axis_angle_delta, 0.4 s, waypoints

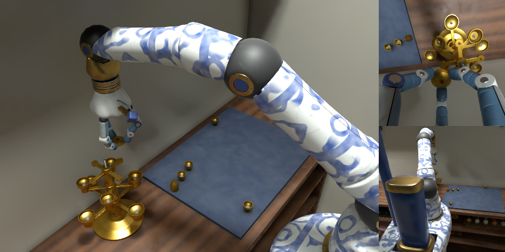R 632 139 270, 1 -1 -100, 62 78 0, 26, tips 0 -22 146, 17 10 146, -18 10 146. Base. Camera 58 525 802, 53 -60 -60, -77 -64 -3

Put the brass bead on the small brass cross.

position: 0.5 4.7 -1.0; rotation: 0.50 -0.87 0.02 0.7; gripper: 1.2; thumb: 0.0 0.8 -0.3; index: -1.2 -0.7 -0.6; middle: 1.3 -0.6 -0.6
base: 0.0 0.0 0.0
